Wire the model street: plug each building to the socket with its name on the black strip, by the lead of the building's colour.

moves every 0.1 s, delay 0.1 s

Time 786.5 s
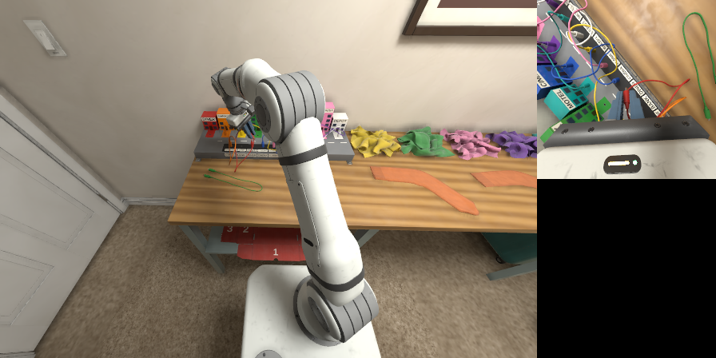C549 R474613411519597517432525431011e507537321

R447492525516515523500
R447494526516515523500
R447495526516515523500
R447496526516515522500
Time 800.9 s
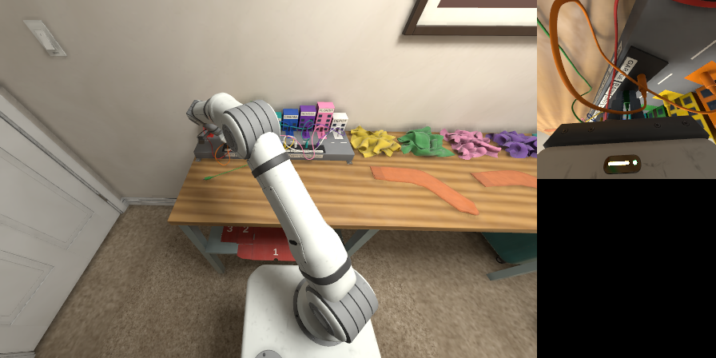C549 R468632414549583526452501588011e490552327

hold
R500499500500500500515
hold
hold
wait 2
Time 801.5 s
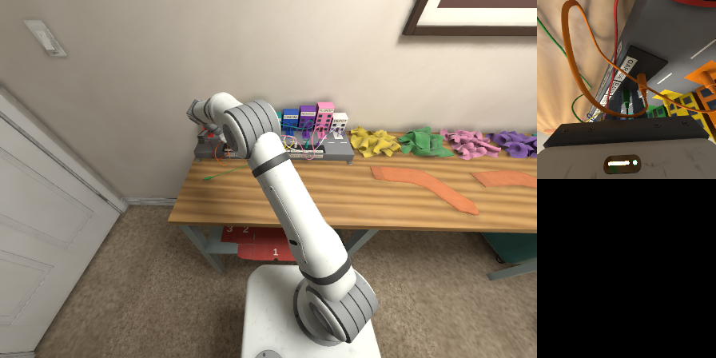C549 R468631414549583526452501588026e491552327

hold
R498496498
R493489496
R486477492
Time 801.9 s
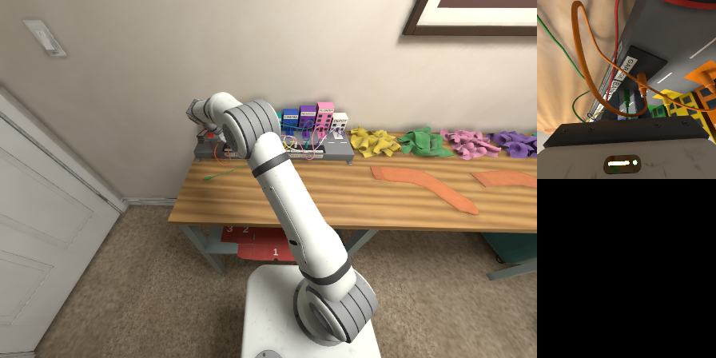C549 R466630413549583526452501588026e490551327

R480466489
R477461486497500507500
R476463483492501517500
R479471480489502525504
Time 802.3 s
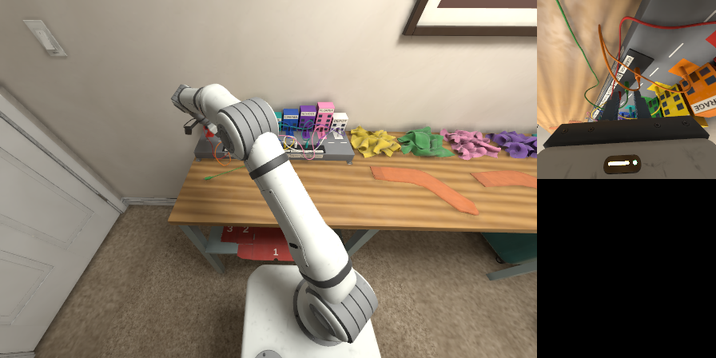C549 R456613407536591520452500588026e491547323

R482483477487503529500
R485495473485503531500
R487502472485502532500
R488508472486502532500
